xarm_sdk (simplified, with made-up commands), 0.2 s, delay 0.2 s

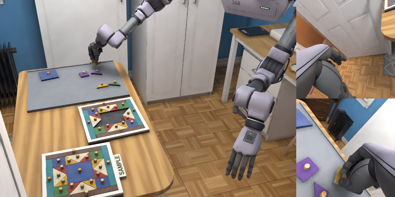R 230 -770 71, 0 0 -100, -29 -96 0, 6, tips 15 36 124, 21 57 126, 5 56 125, -11 40 62, -27 38 56. L 594 186 103, 0 0 -100, -100 0 0, 96, tips 15 12 123, 26 -105 124, 5 -106 125, -16 -106 122, -40 -102 103. Base. Camera 1418 331 894, -70 -44 -56, -54 84 1
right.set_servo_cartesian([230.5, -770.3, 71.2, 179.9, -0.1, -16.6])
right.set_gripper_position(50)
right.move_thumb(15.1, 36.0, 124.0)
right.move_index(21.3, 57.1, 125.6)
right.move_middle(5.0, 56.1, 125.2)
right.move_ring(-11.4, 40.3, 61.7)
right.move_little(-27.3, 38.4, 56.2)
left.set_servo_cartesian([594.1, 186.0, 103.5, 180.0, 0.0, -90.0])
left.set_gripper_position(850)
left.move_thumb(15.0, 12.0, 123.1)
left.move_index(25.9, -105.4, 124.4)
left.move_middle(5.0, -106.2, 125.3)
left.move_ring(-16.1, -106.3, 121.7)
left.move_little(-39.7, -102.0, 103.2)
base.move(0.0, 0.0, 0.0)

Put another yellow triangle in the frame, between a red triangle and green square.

right.set_servo_cartesian([302.7, -704.1, 75.9, 179.9, 0.0, -5.4])
right.set_gripper_position(0)
right.move_thumb(15.6, 39.5, 122.9)
right.move_index(21.6, 55.4, 125.4)
right.move_middle(5.0, 55.0, 125.2)
right.move_ring(-11.4, 40.3, 61.6)
right.move_little(-27.0, 38.5, 56.1)
left.set_servo_cartesian([594.4, 185.8, 103.7, 180.0, 0.0, -90.0])
base.move(0.0, -0.1, 0.0)
